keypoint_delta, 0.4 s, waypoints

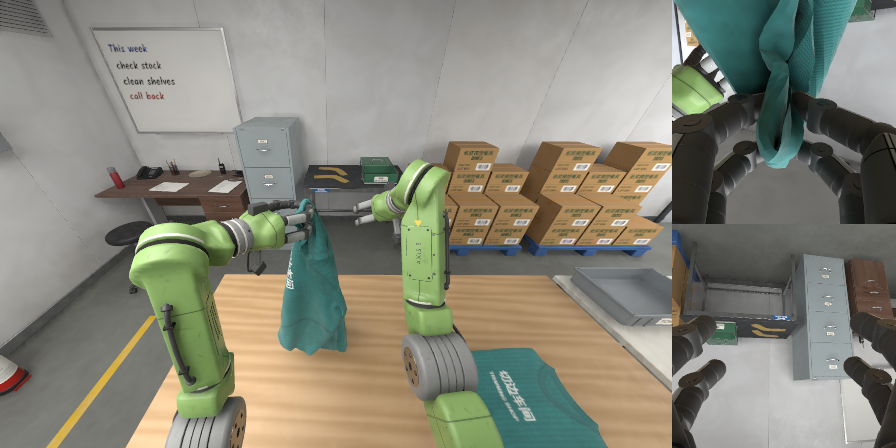R 116 330 553, -15 67 73, -98 0 -20, 92, tips 19 -54 146, 18 54 146, -18 54 146, -18 -54 146. L -71 251 423, 56 21 80, -82 0 58, 1, tips 18 9 144, 18 -7 143, -18 -9 144, -18 8 143. Base. Head 0 33. Camera 1669, 0 55 84, 100 0 0

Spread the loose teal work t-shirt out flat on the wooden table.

R500500500504500501496500499t500499500i500500500m500500500r500500500 L500500500504500497496500502t500478488i500529482m500531481r500471482 B500500500 E500500
